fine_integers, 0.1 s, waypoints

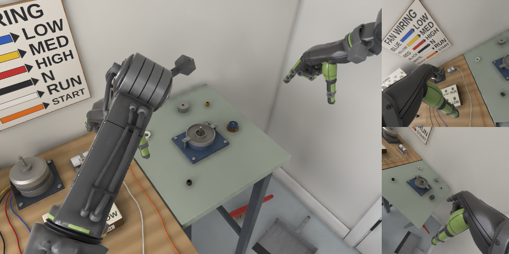R 394 -416 254, 0 0 -100, 100 0 0, 72, tips 15 -12 123, 16 105 124, 6 44 75, -10 40 66, -21 39 60. L 579 -8 259, 0 0 -100, -100 0 0, 96, tips 15 12 123, 21 -106 124, 4 -106 125, -13 -107 122, -28 -104 102. Base. Camera 209 193 693, 48 -51 -71, -72 -69 0
39431,-41635,25370,-22185,-22186,-9,7180,1510,-1231,12298,1553,10547,12381,583,4351,7477,-992,3994,6628,-2106,3897,5991,57897,-786,25919,-22221,22204,64,9600,1510,1198,12309,2108,-10567,12423,400,-10621,12529,-1252,-10687,12155,-2814,-10439,10221,0,0,0

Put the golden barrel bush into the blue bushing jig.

39453,-41570,25355,-22195,-22202,-9,7112,1492,-1200,12307,1570,10563,12422,581,4350,7465,-995,4024,6620,-2141,3915,6016,57857,-712,25928,-22229,22208,36,9600,1510,1198,12309,2108,-10567,12423,400,-10621,12529,-1252,-10687,12155,-2814,-10439,10221,3235,-6209,381
